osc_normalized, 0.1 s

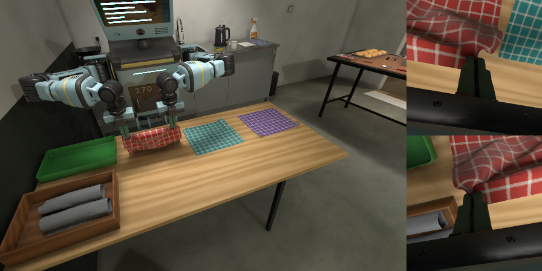R 461 -176 193, -6 0 -100, 1 100 0, 3. L 458 36 191, -7 0 -100, 0 100 0, 3. Base. Camera 1232 -75 681, -77 26 -59, 34 94 -4

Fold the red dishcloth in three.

[0.070, -0.001, -0.020, 0.000, 0.000, 0.000, 0.90, 0.070, -0.001, -0.019, 0.000, 0.000, 0.000, 0.90, 0.000, 0.000, 0.000]
